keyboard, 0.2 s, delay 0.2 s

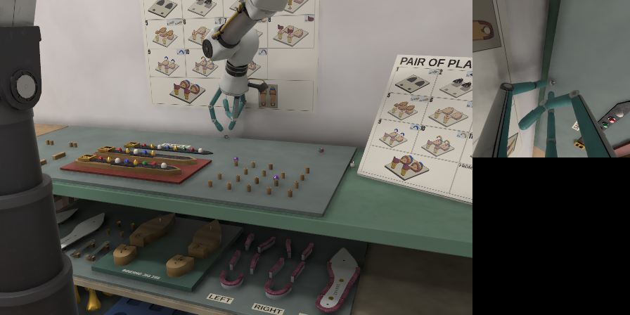R -37 319 1304, -16 89 42, -65 23 -73, 39, tips 0 -17 200, -38 -22 123, -15 8 200. Base. Camera 361, -1 30 95, 100 3 0

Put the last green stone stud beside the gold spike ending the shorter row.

> a1 f8 w2 i1 x1
